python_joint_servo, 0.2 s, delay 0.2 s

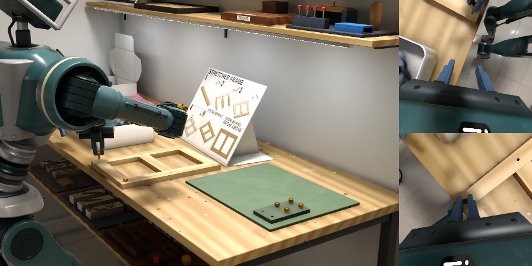R joints 68 4 -91 110 -131 80 54, 330 131 856, 26 33 -91, 79 -61 0, 12. L joints 11 88 -24 125 -77 67 -60, 322 293 889, 0 -42 -91, -100 -1 0, 50. Torso joints 369. Base. Camera -669 -1429 1445, 66 70 -28, 73 -68 1
right.servo_j([1.186, 0.071, -1.593, 1.921, -2.293, 1.400, 0.943])
right.gripper.move(0.012)
left.servo_j([0.192, 1.542, -0.416, 2.181, -1.349, 1.162, -1.040])
left.gripper.move(0.050)
torso.move(0.369)
base.move(0.000, 0.000, 0.000)

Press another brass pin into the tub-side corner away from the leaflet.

right.servo_j([1.169, 0.074, -1.611, 1.910, -2.316, 1.381, 0.941])
right.gripper.move(0.000)
